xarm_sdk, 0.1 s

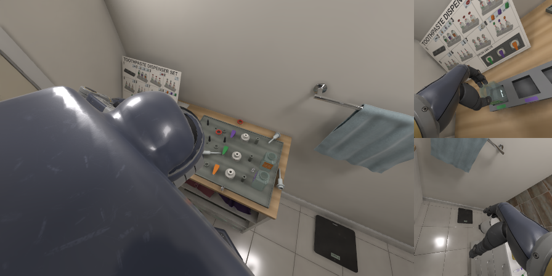R 412 -359 290, 0 0 -100, 100 9 0, 96, tips 15 -12 123, 21 106 124, 4 106 125, -13 107 122, -28 104 102. L 23 796 120, -1 1 -100, -75 -67 0, 30, tips 16 -23 125, 24 -68 126, 6 -68 125, -10 -42 56, -22 -42 51. Base. Head 58 53. Camera 71 64 719, 32 50 -80, 85 -53 0
right.set_servo_cartesian([411.8, -359.1, 289.8, -180.0, 0.1, 95.0])
right.set_gripper_position(850)
right.move_thumb(15.0, -12.0, 123.1)
right.move_index(21.1, 105.7, 124.2)
right.move_middle(4.0, 106.2, 125.3)
right.move_ring(-12.5, 106.7, 121.6)
right.move_little(-28.1, 104.4, 102.2)
left.set_servo_cartesian([22.9, 795.6, 120.4, -179.8, 0.9, -48.2])
left.set_gripper_position(266)
left.move_thumb(15.7, -23.1, 124.8)
left.move_index(24.3, -67.7, 125.5)
left.move_middle(6.4, -68.4, 125.3)
left.move_ring(-10.0, -42.5, 56.1)
left.move_little(-21.7, -42.0, 51.2)
base.move(0.0, 0.0, 0.0)
head.move(57.9, 53.5)

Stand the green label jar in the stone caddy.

right.set_servo_cartesian([411.8, -358.9, 289.8, -180.0, 0.0, 95.0])
left.set_servo_cartesian([22.8, 795.4, 120.4, -179.8, 0.9, -48.3])
left.set_gripper_position(265)
left.move_thumb(15.5, -21.9, 124.8)
left.move_index(24.1, -68.9, 125.5)
left.move_middle(6.4, -69.5, 125.4)
left.move_ring(-10.4, -42.0, 56.6)
left.move_little(-21.1, -41.1, 51.9)
base.move(-0.1, 0.3, 0.0)
head.move(57.8, 53.4)
